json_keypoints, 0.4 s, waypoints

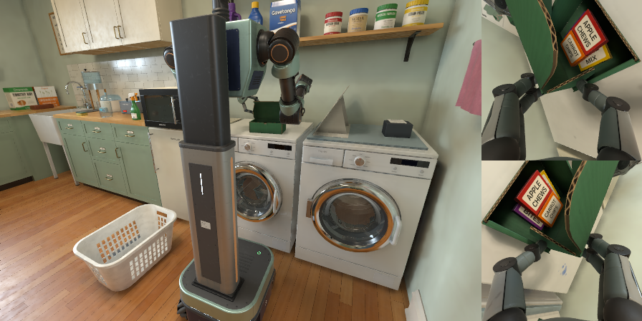R 637 -98 998, 40 60 -69, 51 48 71, 44, tips 0 -32 146, 12 30 147, -12 28 147. L 625 88 999, 48 -54 -69, -57 41 -71, 43, tips 0 32 146, 12 -30 147, -12 -28 146. Base. Camera -800 -468 1195, 85 40 -35, 42 -91 -3
{"right": {"points": [588.9, -169.9, 1081.2, 620.9, -113.4, 975.4, 653.4, -82.5, 1021.1], "thumb": [0.0, -32.1, 145.9], "index": [11.5, 29.8, 146.8], "middle": [-11.5, 28.2, 146.8]}, "left": {"points": [567.7, 152.4, 1081.9, 606.8, 100.6, 976.1, 642.9, 74.5, 1021.3], "thumb": [0.0, 31.7, 146.1], "index": [11.5, -29.9, 146.6], "middle": [-11.5, -27.7, 146.4]}, "base": [0.0, 0.0, 0.000]}

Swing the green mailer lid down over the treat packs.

{"right": {"points": [547.5, -172.2, 1042.3, 608.4, -113.0, 952.1, 625.8, -84.5, 1003.4], "thumb": [0.0, -30.0, 145.9], "index": [11.5, 28.1, 147.0], "middle": [-11.5, 28.5, 146.9]}, "left": {"points": [527.2, 149.7, 1043.6, 598.7, 94.4, 962.0, 612.8, 77.1, 996.4], "thumb": [0.0, 24.1, 144.3], "index": [11.5, -23.7, 145.5], "middle": [-11.5, -23.2, 145.4]}, "base": [0.1, 0.0, 0.000]}
